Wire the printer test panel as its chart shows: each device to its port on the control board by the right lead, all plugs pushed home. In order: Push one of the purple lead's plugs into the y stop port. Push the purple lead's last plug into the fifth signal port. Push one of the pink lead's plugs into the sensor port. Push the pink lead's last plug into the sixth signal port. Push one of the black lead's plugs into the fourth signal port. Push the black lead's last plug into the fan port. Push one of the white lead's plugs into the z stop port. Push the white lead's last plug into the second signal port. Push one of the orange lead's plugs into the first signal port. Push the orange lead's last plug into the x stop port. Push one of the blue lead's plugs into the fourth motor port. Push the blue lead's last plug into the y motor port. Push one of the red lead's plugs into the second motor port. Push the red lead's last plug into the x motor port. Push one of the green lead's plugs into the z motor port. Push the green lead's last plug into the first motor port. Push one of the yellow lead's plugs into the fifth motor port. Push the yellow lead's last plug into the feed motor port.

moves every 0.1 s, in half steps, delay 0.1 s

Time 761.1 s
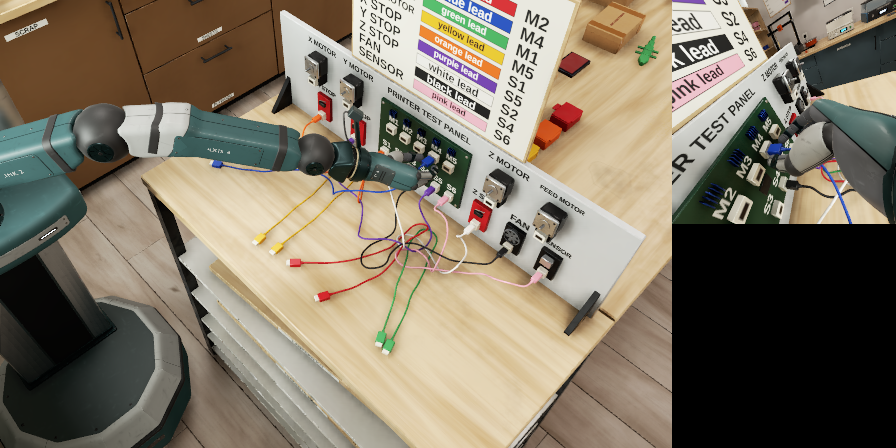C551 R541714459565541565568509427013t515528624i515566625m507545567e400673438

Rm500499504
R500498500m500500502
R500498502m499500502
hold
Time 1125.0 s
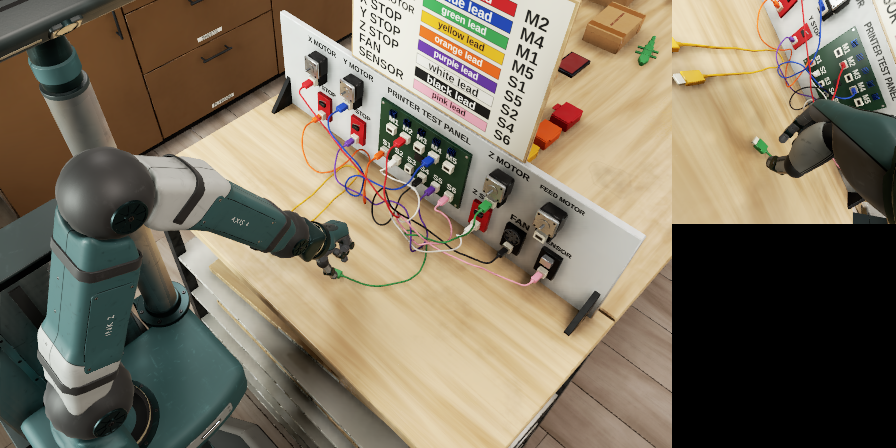C551 R498741417521597489547500588016t515525625i515568625m506543574e437620358

R497526503
R498522500
R500518500
R500512500
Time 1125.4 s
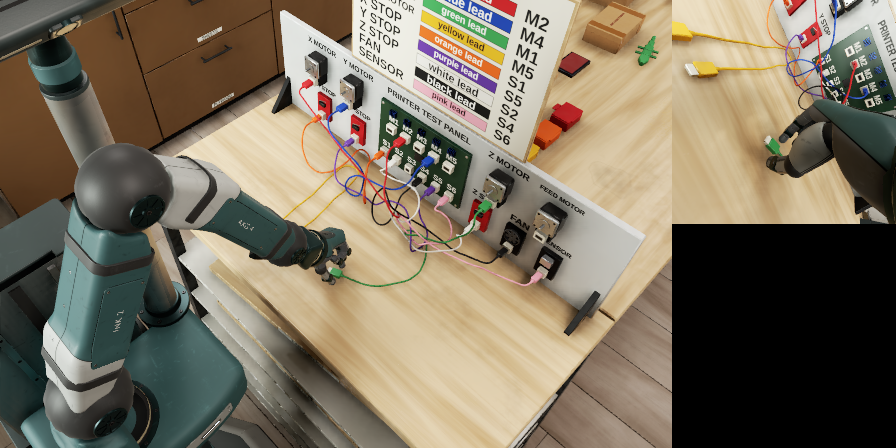C551 R497747418522597489546500589016t515525625i515568625m506543574e440622361

hold
Rt500505500i500496500
hold
Ri500495500
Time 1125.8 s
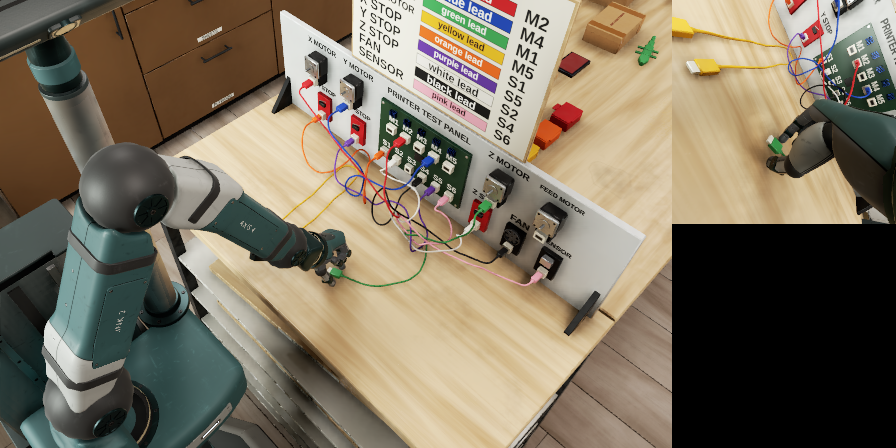C551 R497748418522597489546500589016t515525624i515568625m506543574e441623362

R500506500t500506500i500495500
Rt500506499i500495500
Rt501507500i501495500
Rt501506500i501494500
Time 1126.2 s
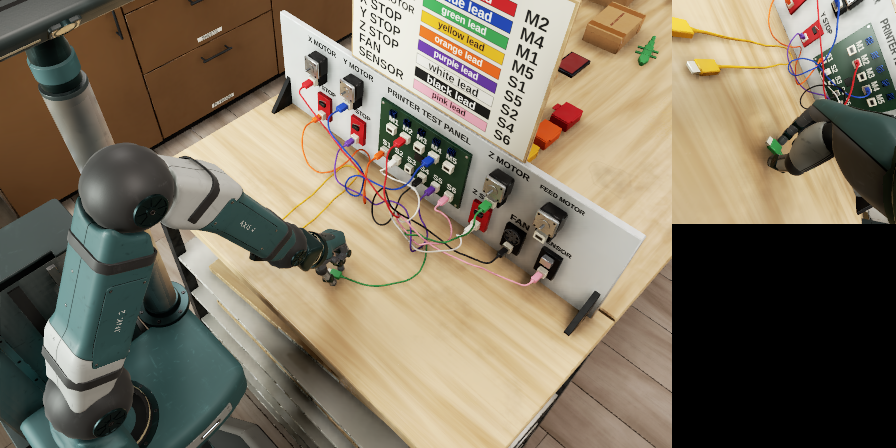C551 R497748418522597489546500589011t514528625i515564626m506543574e441623362

Rt501504500i501494500
Rt500502499i500497499
Rt501505498i501493498m500500499
Rt501509497i502490496m500500497
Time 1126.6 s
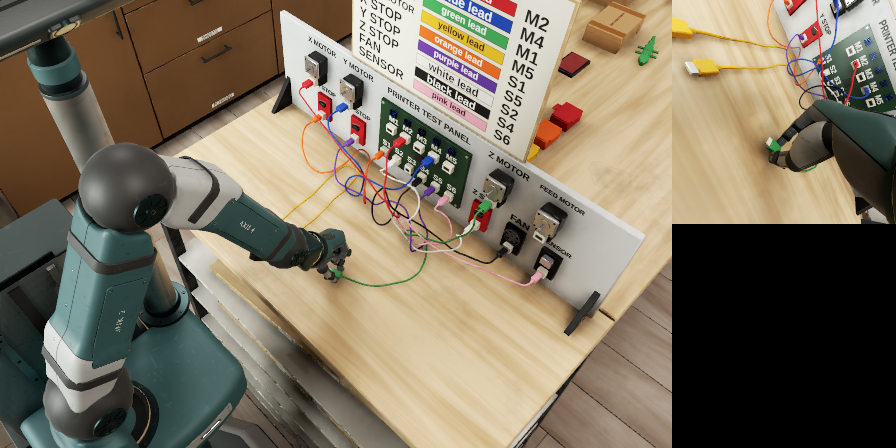C551 R497748418522597489546499589005t515533625i515561627m506543574e441623362

Rt501511497i502487496
Rm500500497
Rm500500497
Rm500500497
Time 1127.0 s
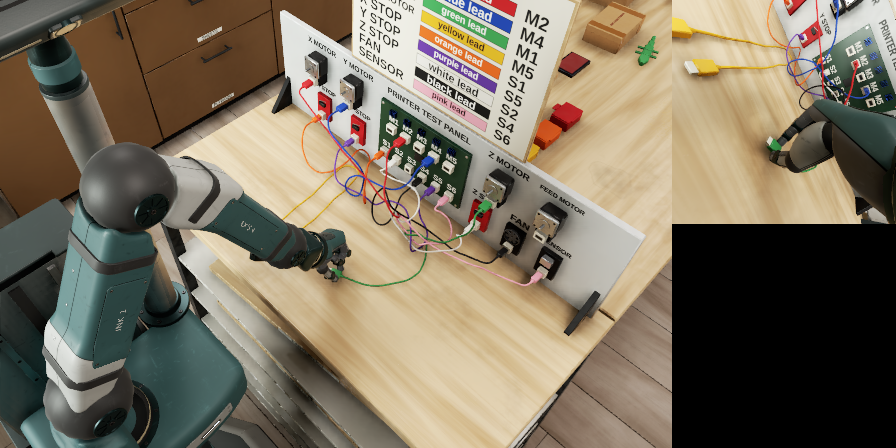C551 R497748418522597489546499589003t515534624i515561626m507544571e441623362

Rm500500497
Rm500500497
R499508496499504504500t501507498i502490497m500500497
R500508498503514512500t500506498i501491497m500500497
R502510498508524517500t500505499i501492498m500500497
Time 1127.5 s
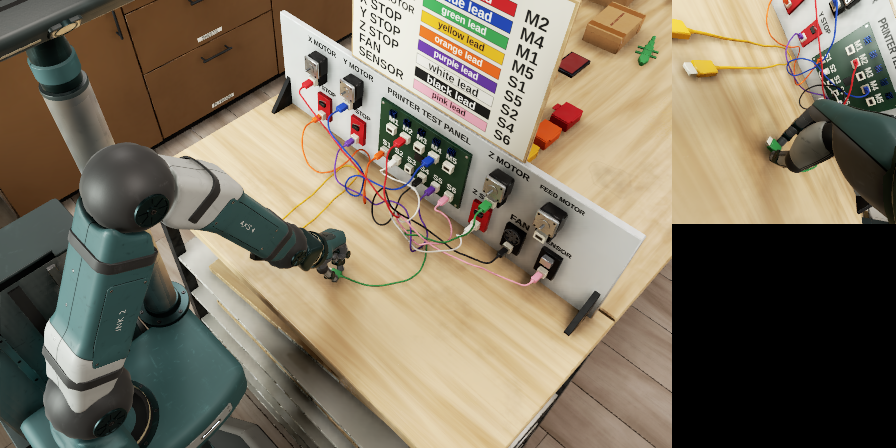C551 R497748418521597489547499589003t515534624i515561626m507544567e441623362

R504512499511532522500t500505499i501493498m500501498
R506512499513536522500t501505499m500501500
R508512498515538521500i501496499m500500501
R510512498517540521500m500500502
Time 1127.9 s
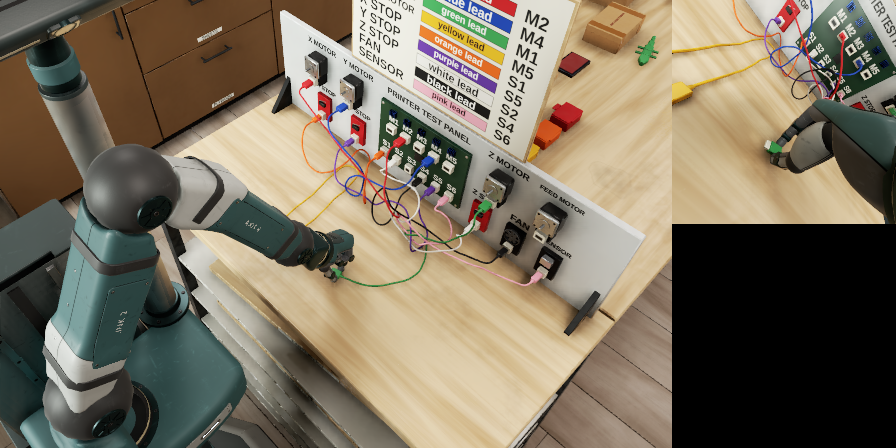C551 R497748419507600495564500577005t512532625i516559625m507545564e442623362

R510512498520540518500t505506499
R510512498522540516500m500500502
R510512498524540515500t506507499i500498500
R510514500523538513500
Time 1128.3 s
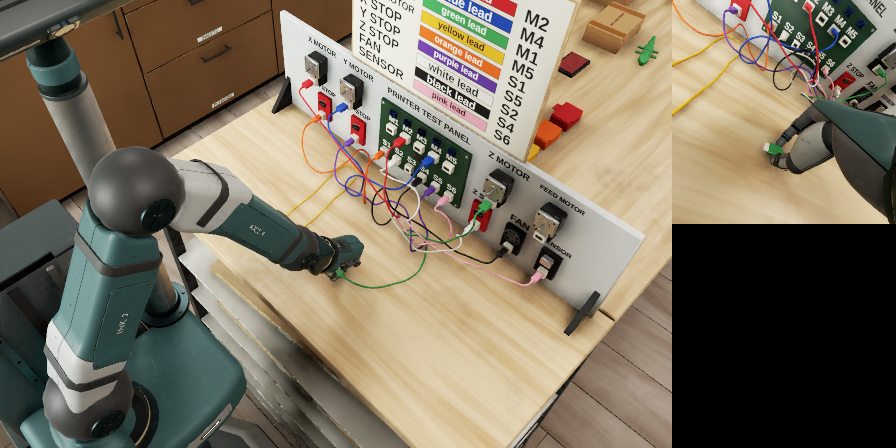C551 R499748419492599511585501553005t511531625i516558625m507544566e443624362

R510514498525538511500
R508514498529538510500t504506499i500496499
R508516498530536508500m500500501
R508518498532534505500
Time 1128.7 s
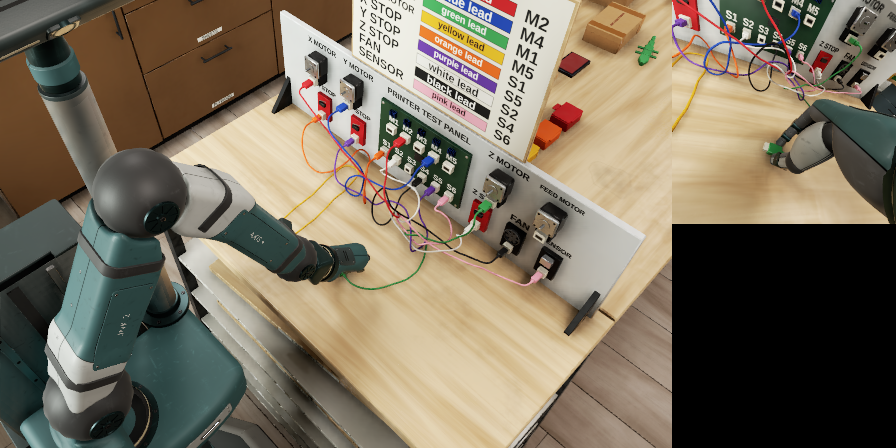C551 R500748419489594531596501529005t512532624i516559626m507544567e444624361

R509518496534534505500
R509520496535532503500
R509520496535530501500
R509520494537528500500
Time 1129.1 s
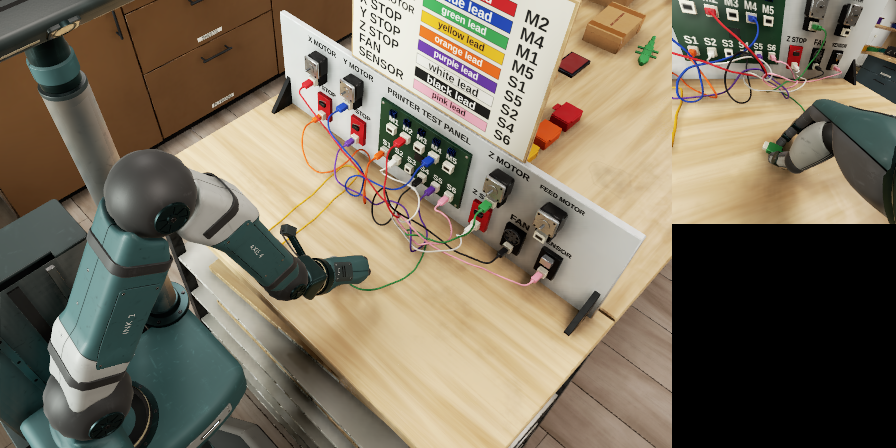C551 R502748419495585552600501509005t515532625i516559626m507544568e447625362

R511520494538526498500
R511520494538524498500
R513520493538520496500
R513520493540518493500
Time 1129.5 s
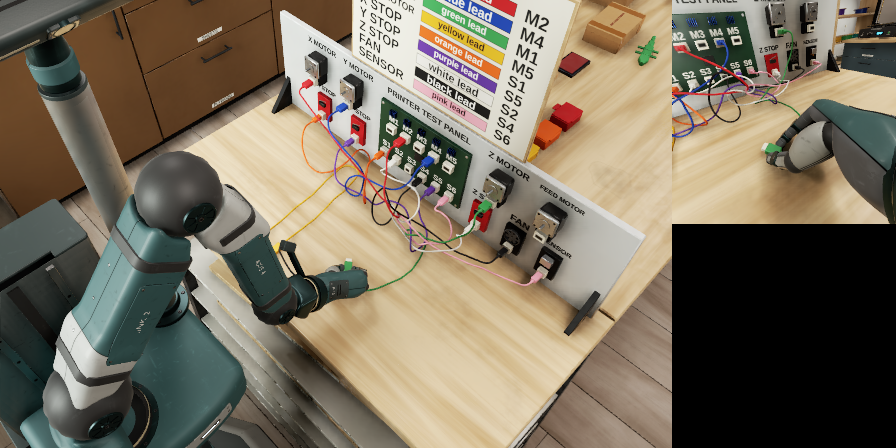C551 R503749419507568573600500491006t518530625i516556625m507544568e453630367

R513520493540516493500
R511518494534512495500
R507516496522508497500
R505514497512504497500
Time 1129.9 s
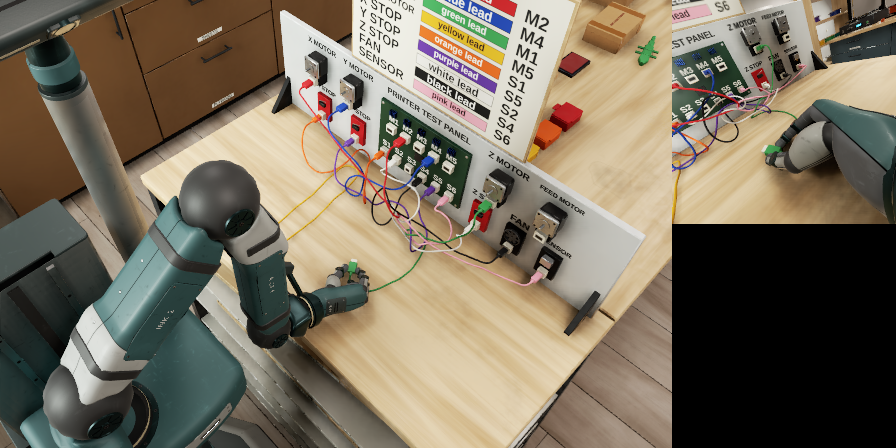C551 R506749419519543588598500479006t518528626i517555625m507544568e462641373

hold
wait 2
Rt498516496i501494498
R504508499t499525492i502486494
R505492497500502502500t500532488i504479490m500500498
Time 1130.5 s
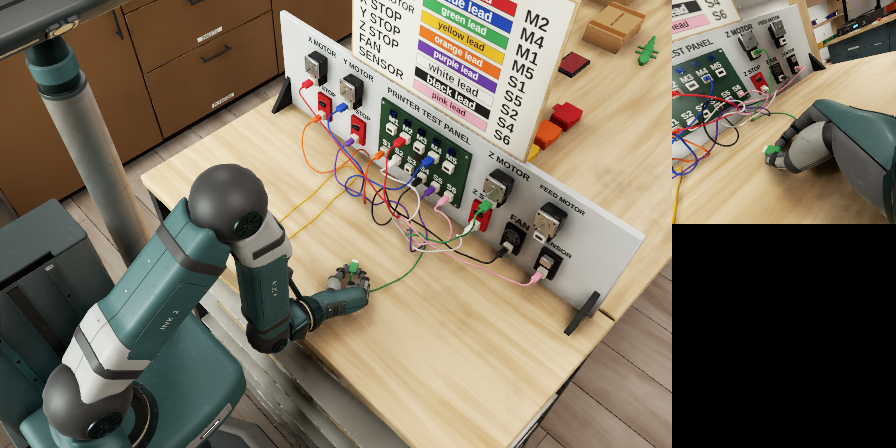C551 R506749418520540589598499478006t518528626i517555625m507544567e464644374

R509472494t500532488
R514452491500504502500i504478489m500500497
R521442485500506502500t501523492i503483493m500500497
R541446473500510500500t500515495i502490496
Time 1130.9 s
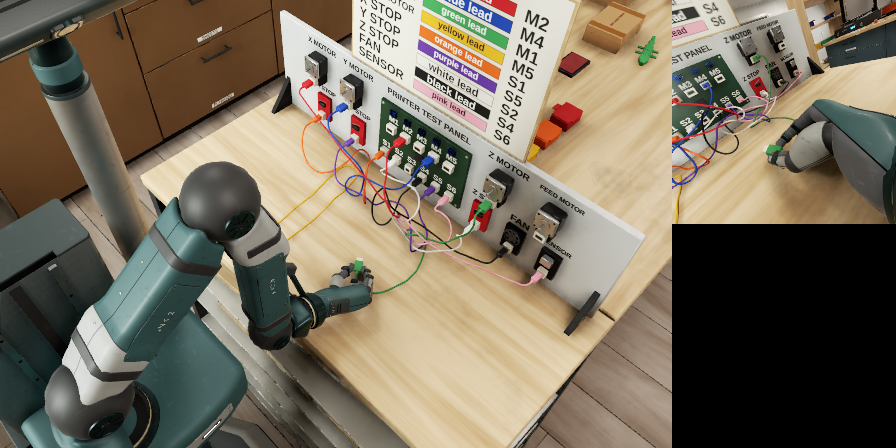C551 R508744417521540589597500476004t516532625i516556625m507544565e461638370

R565454461500516500500m500501498
R581462450500520500500
R588468444500520500500t501514496i502487495
R593478437500522498500t501516495i502484494
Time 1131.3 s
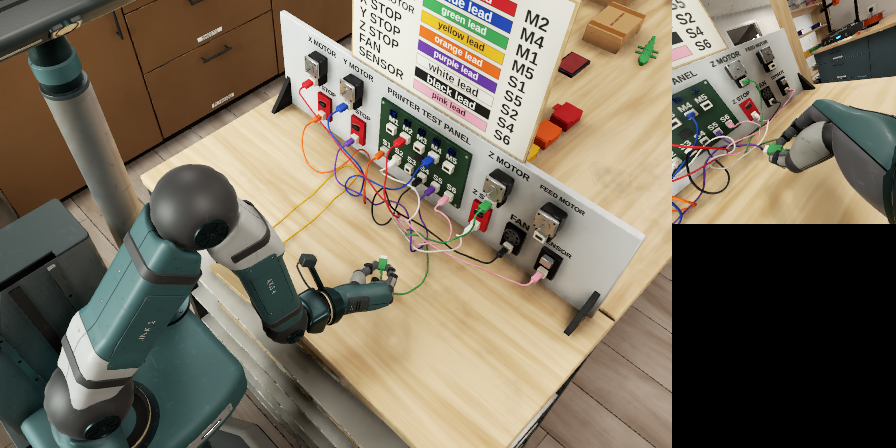C551 R521734410530540586594501467004t515533625i516559626m507545563e457631361

R594486435500522498500t502518494i503482493
R592494433500520500500t503521493i504479492
R584498437500518500500t503524491i504477490
R564498447500514500500t503526490i503475489
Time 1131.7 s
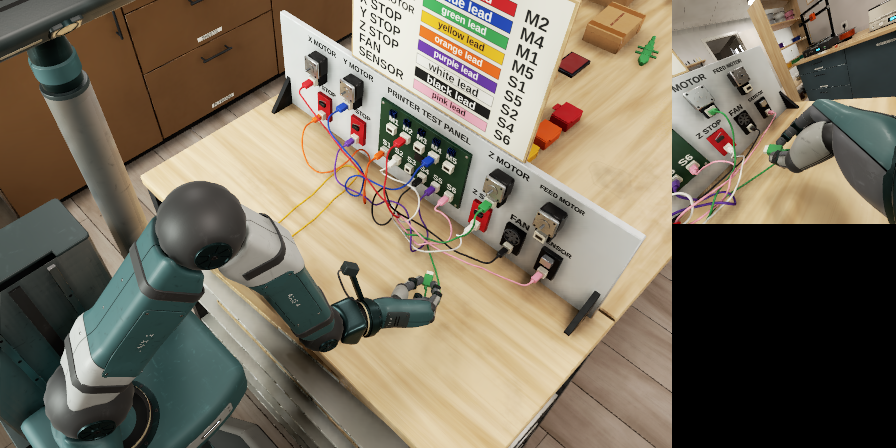C551 R540731398542540581589500454004t515533625i518558626m507545563e461631355

R545498462500510500500t504527489i500474487
R522500479t505524491i501477489
R508502490t505516495i502484494
Rt505513496i501488495
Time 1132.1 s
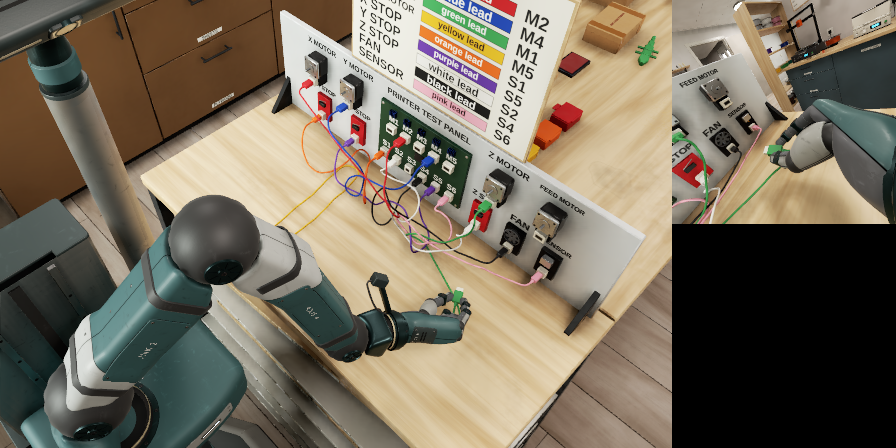C551 R550731391548540578585501447003t513533624i517558625m507545563e464633352

hold
Ri502488496
Rt501514496
hold
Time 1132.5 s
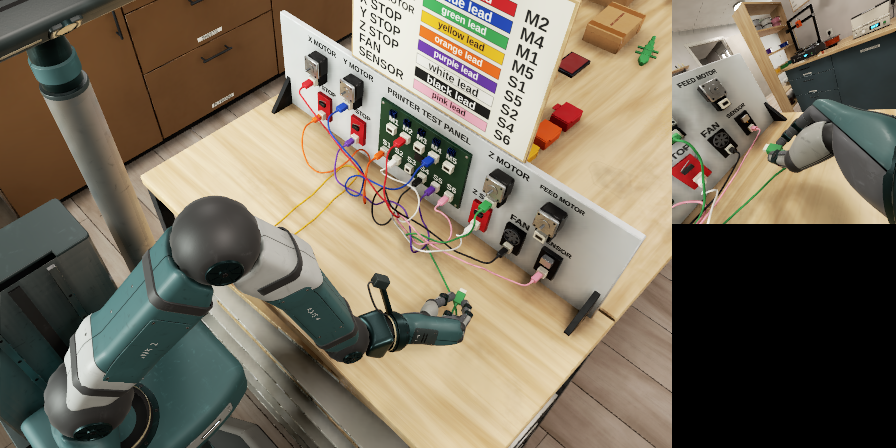C551 R551731390548540578585500447004t517533625i516558625m507545563e465633351

B494500500
Rt500513496i502486495 B484500500
R498498500 B472500500
B462500500
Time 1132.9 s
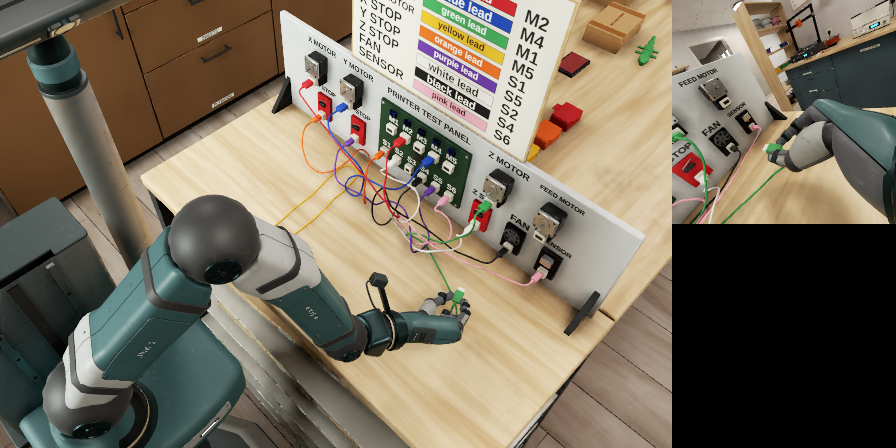C551 R549731392548540578585501447004t517533625i516559626m507545563e463633353

B452500499
B444500499
B437500500
B434500500
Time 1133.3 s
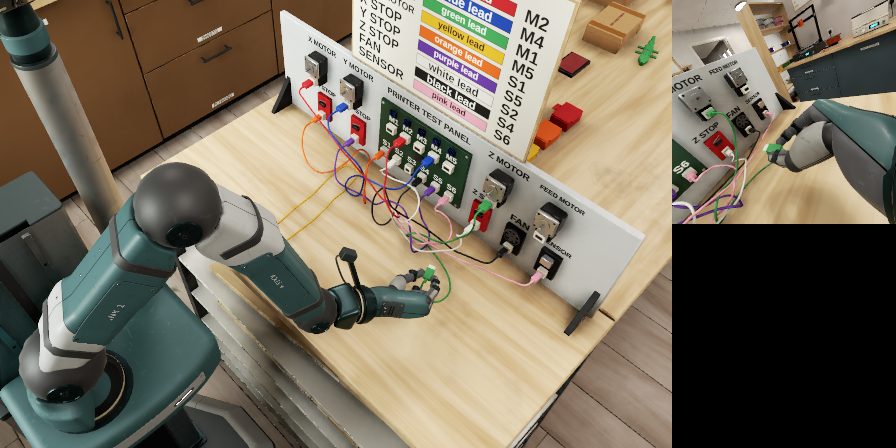C551 R538731403549540578585501447004t517533625i517559626m507545563e449633367

B432500499
B432500499
B434500499
R500500500 B439500500
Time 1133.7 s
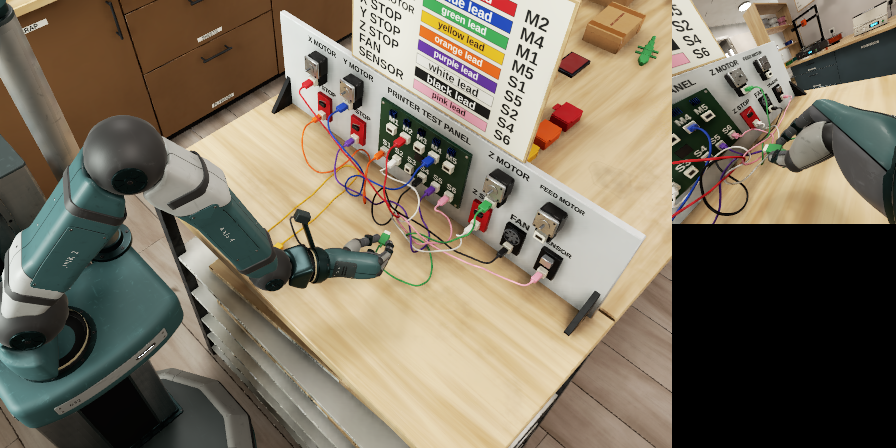C551 R518731423549540578585500447004t517533625i517559626m507545563e430633387

B446500500
Rt499512496 B454500500
B463500499
B474500499
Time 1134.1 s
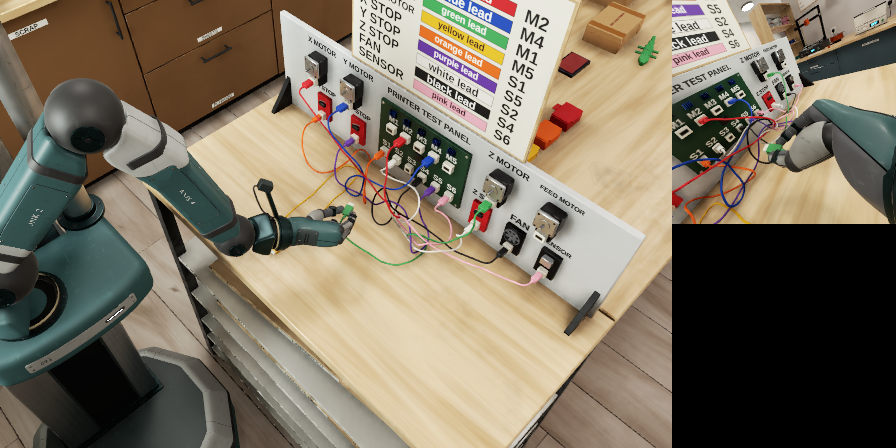C551 R500731442549540578585500447004t516533625i517559626m507545563e413633404

B486500500
hold
Rt502513496
hold
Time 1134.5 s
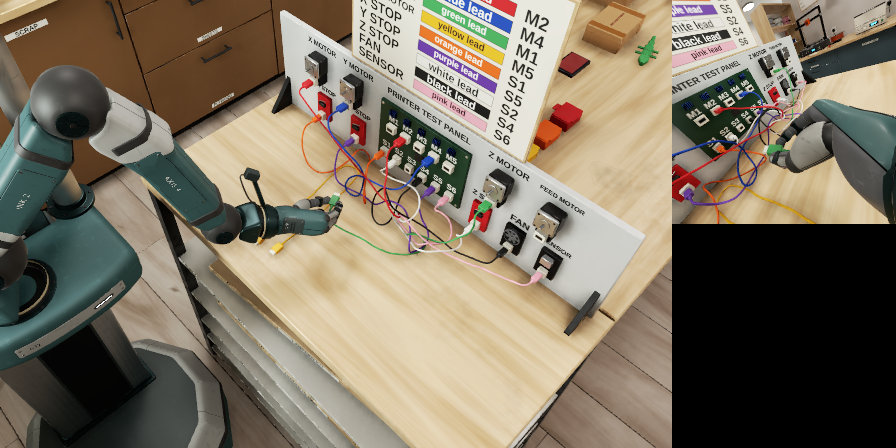C551 R495731447549540578585500447004t514533625i517558626m507545563e408633409

hold
hold
hold
R512500487500504500500
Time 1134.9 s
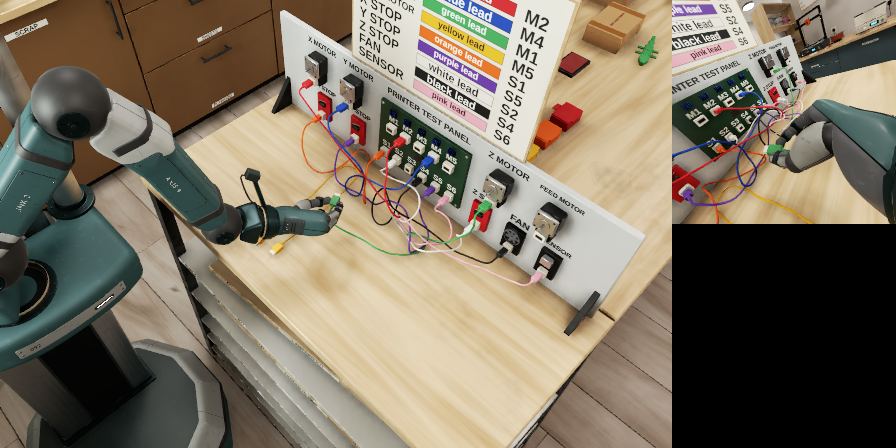C551 R495731447549540578585500447004t515533625i517559626m507545563e409633409

R527500472500506500500
R545498451500512500500
R562498435500514500500
R571498423500518500500
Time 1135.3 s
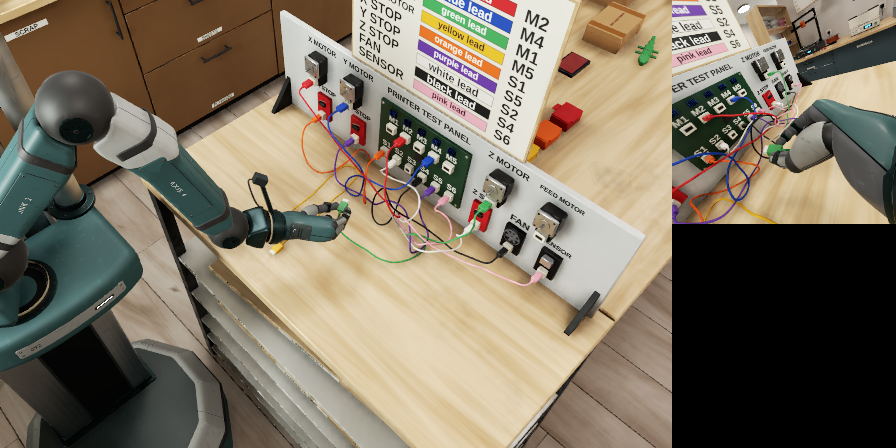C551 R500731442552540575582500443004t515533625i517558626m507545563e410634407

R578500416500518500500t503514496i502485494
R579498413500518498500t503517495i502482493
R579498411500518498500t504520494i503480492
R579498411500516500500t503522492i503478491
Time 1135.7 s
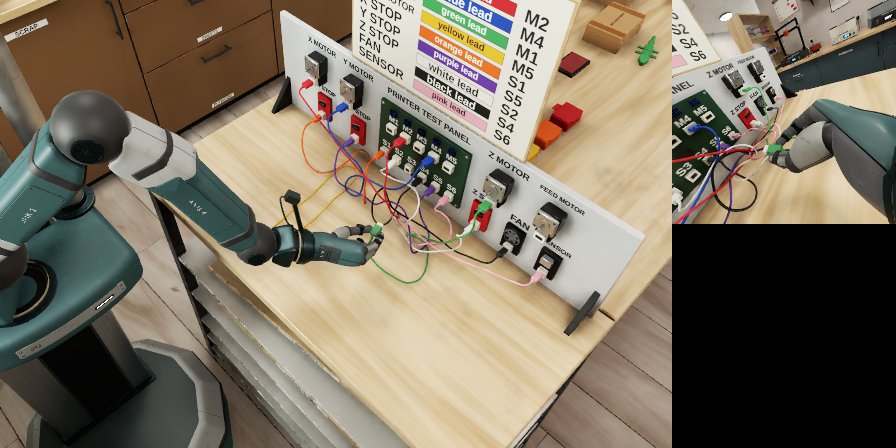C551 R517730426561540569575500433004t515533625i516558625m507545563e416638401

R579498411500516500500t503525490i504476489
R579498411500516500500t503527489i501474487
R579500411500514500500t506526490i499474487
R575498414500514498500i503474488
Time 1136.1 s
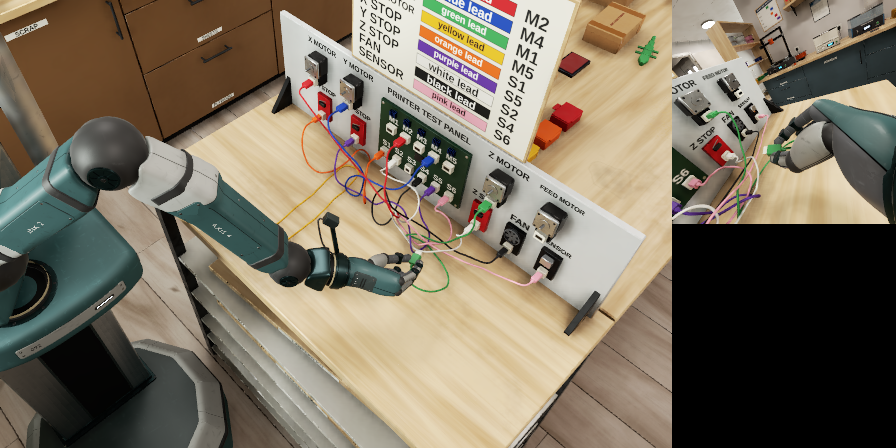C551 R534730409568539562567501426003t513533624i518557626m507545563e422644395

R567498422500512498500t507527489i504475488
R550498440500508500500
R532498458500506500500
R515498476
